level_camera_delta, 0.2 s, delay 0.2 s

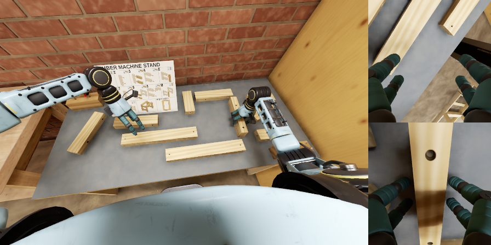R 329 641 398, -1 100 1, -100 -1 -5, 53, tips 19 -35 131, 19 35 131, -19 34 131, -19 -35 131. L -221 484 275, 27 92 -29, 66 -40 -64, 84, tips 19 50 131, 19 -50 131, -19 -49 131, -19 50 131. Base. Camera 1450, 0 86 51, 100 0 0

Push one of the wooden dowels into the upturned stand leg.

R502457497502503499501t500500500i500500500m500500500r500500500 L500500500500500500501t500500500i500500500m500500500r500500500
